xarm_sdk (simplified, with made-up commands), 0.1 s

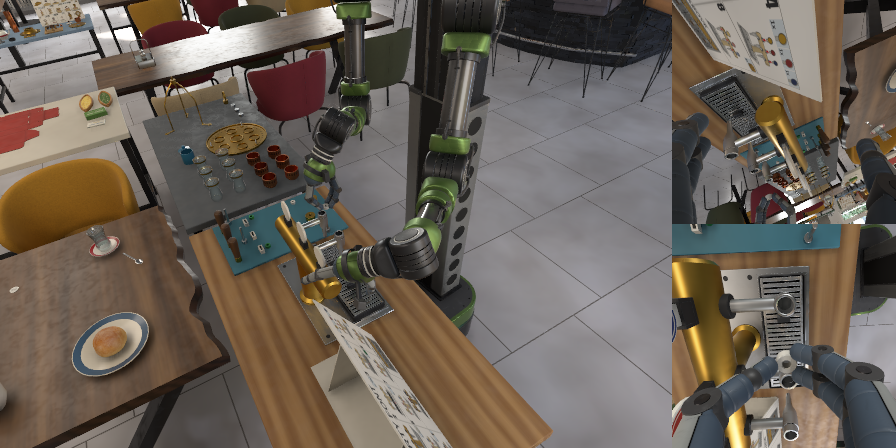R 429 64 260, -2 1 -100, -100 7 2, 11, tips 0 -14 146, 12 14 146, -12 14 147. L 584 360 293, 7 -54 -84, 83 -44 35, 126, tips 0 75 146, 12 -74 147, -12 -74 147. Base. Camera 893 893 1003, -39 -65 -66, -82 57 -8
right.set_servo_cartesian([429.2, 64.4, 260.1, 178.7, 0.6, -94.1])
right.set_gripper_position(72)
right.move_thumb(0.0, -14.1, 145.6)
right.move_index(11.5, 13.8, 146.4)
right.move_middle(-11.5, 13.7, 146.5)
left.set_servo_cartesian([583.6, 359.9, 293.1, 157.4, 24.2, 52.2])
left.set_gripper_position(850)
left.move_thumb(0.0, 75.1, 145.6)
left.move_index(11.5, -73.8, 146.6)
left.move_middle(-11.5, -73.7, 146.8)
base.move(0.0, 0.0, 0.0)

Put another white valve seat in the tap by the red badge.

right.set_servo_cartesian([434.5, 123.0, 241.3, 178.8, 1.2, -88.1])
right.set_gripper_position(0)
right.move_thumb(0.0, -9.9, 144.0)
right.move_index(11.5, 9.9, 145.1)
right.move_middle(-11.5, 11.1, 146.4)
left.set_servo_cartesian([583.5, 359.8, 293.1, 157.4, 24.3, 52.1])
left.move_thumb(0.0, 75.3, 145.1)
left.move_index(11.5, -73.8, 146.5)
left.move_middle(-11.5, -74.5, 146.8)
base.move(-0.1, 0.0, 0.0)
